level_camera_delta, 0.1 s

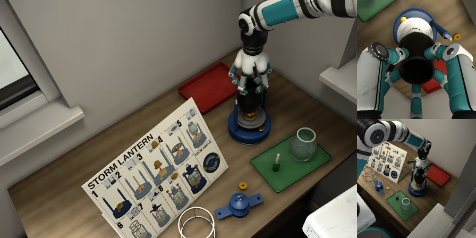R 137 834 776, 0 100 0, -61 0 80, 52, tips 0 -33 146, 32 -10 146, 20 28 147, -20 28 147, -31 -10 146. Base. Camera 1065, -9 78 61, 99 12 0

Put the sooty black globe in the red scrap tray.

R480479535500500500485t500514494i482506492m488484492r513485492l517506493
